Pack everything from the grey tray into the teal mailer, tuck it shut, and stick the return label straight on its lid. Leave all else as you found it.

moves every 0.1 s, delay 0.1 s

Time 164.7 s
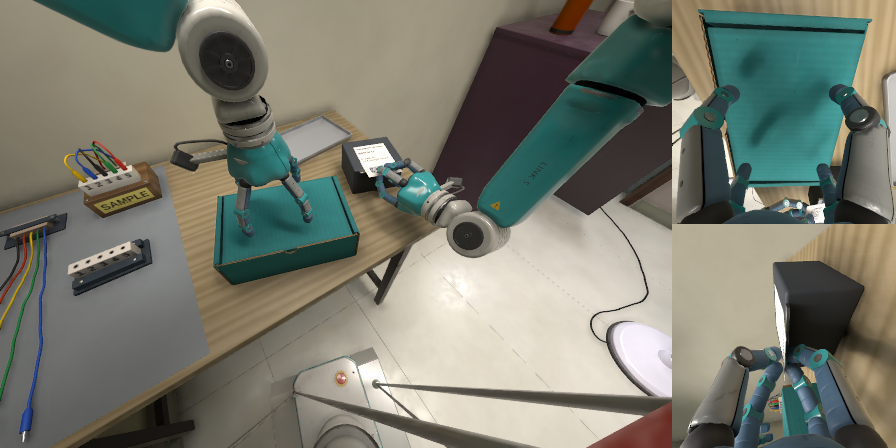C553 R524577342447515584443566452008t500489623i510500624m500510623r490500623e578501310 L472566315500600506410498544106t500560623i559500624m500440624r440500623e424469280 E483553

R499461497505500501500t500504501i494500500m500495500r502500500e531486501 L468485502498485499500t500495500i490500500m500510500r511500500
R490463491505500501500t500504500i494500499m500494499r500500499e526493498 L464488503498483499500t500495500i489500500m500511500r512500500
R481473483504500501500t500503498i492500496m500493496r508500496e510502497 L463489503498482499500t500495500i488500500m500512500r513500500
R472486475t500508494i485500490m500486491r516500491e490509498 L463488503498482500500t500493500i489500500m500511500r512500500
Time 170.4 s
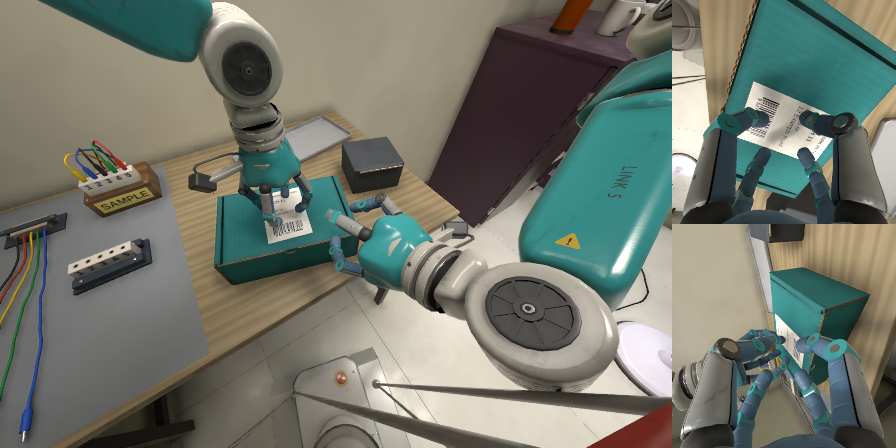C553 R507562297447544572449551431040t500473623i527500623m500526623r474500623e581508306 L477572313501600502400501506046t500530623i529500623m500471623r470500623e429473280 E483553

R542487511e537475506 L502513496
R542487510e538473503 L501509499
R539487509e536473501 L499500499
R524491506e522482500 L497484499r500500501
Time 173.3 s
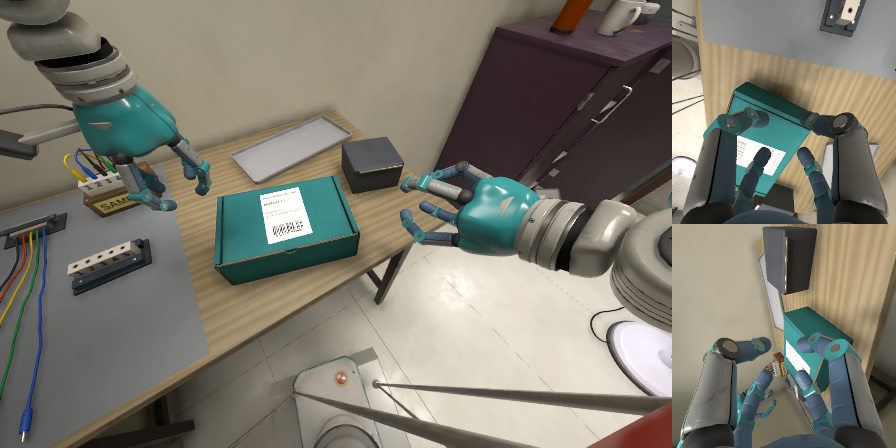C553 R527556302447544572449551431040t500473623i527500623m500527623r473500623e599494307 L444554309501600502400501506046t500530623i529500623m500471623r470500623e400455273 E483553

done
